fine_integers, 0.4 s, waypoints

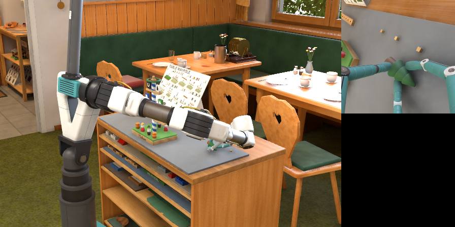R 580 -326 792, 25 75 -61, -19 -58 -79, 27, tips 0 -19 199, 18 10 199, -18 9 199. Base. Camera -987 -1546 1628, 68 66 -32, 69 -72 0
58038,-32621,79165,-22102,3530,-1721,2744,0,-1940,19903,1831,1027,19894,-1771,924,19942,0,0,0

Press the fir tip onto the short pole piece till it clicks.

58004,-32594,78784,-22110,3530,-1711,1257,0,-1183,19707,813,602,19681,-688,481,19640,-3,-18,-1
